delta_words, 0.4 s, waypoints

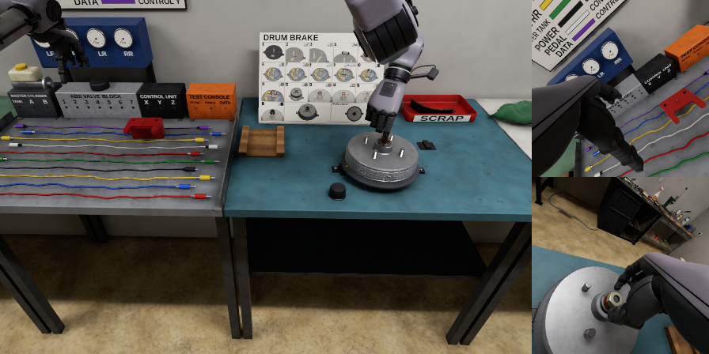R 314 510 816, 0 100 0, -52 0 -86, 19, tips 15 23 124, 23 71 125, 5 43 74, -11 40 66, -27 38 60. L -526 374 937, 0 100 0, -3 0 -100, 96, tips 15 12 123, 26 -105 124, 5 -106 125, -16 -106 122, -40 -102 103. Base. Camera 635, -1 63 78, 100 1 0

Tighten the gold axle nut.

R away 1 cw 6 close 19t501507499i500493499m500500499r500500499l500500500 L right 0 B500500500
